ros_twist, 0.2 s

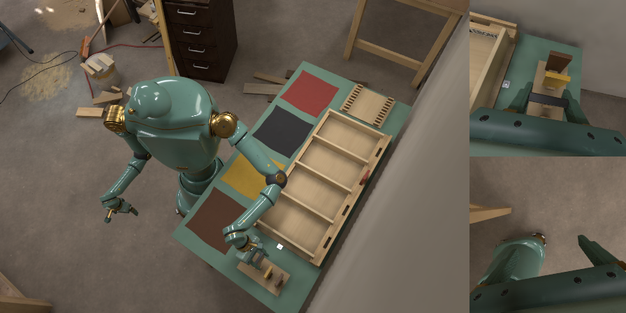R 342 -330 721, 0 0 -100, 0 -100 0, 110. L 550 427 932, 30 54 -79, 88 -47 1, 55. Base. Camera 793 480 2396, -44 -14 -89, -12 99 -9

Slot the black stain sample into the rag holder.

right_twist: {linear: {x: 0.000, y: 0.000, z: 0.000}, angular: {x: 0.00, y: 0.00, z: 0.00}}
right_gripper: {position: 0.110}
left_twist: {linear: {x: -0.158, y: 0.085, z: 0.082}, angular: {x: 0.00, y: 0.00, z: 0.00}}
left_gripper: {position: 0.045}
cmd_vel: {linear: {x: 0.000, y: 0.000}, angular: {z: 0.00}}
